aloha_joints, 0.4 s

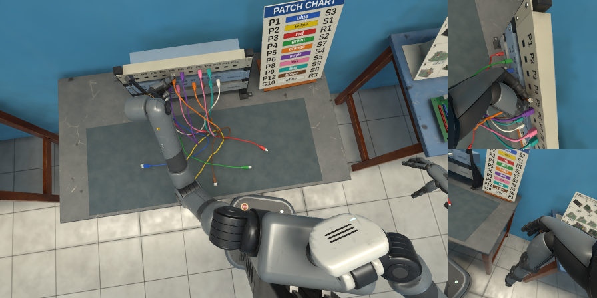R joints -52 50 53 138 97 -70 -4, 309 -420 224, -7 29 -95, 98 18 -2, 96, tips 17 -13 122, 29 106 123, 6 107 125, -18 107 121. L joints 13 29 36 112 45 -99 121, 554 493 295, 80 -54 -26, -5 -49 87, 4, tips 19 -36 123, 24 -55 124, 6 -57 125, -14 -43 56. Torso joints 678. Base. Camera 127 240 1196, 21 3 -98, 12 -99 0
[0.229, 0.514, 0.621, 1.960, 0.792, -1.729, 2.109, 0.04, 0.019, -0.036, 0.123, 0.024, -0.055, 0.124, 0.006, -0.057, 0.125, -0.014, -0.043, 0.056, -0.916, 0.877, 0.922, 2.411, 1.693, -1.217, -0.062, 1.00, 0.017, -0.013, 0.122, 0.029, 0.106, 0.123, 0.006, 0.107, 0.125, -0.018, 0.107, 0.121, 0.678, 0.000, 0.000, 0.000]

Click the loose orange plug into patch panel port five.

[0.253, 0.526, 0.603, 1.921, 0.784, -1.714, 2.107, 0.00, 0.020, -0.047, 0.119, 0.024, -0.050, 0.122, 0.006, -0.049, 0.120, -0.013, -0.043, 0.056, -0.913, 0.882, 0.918, 2.409, 1.690, -1.216, -0.059, 1.00, 0.017, -0.013, 0.122, 0.029, 0.106, 0.124, 0.006, 0.107, 0.125, -0.018, 0.107, 0.121, 0.678, 0.000, 0.000, 0.000]
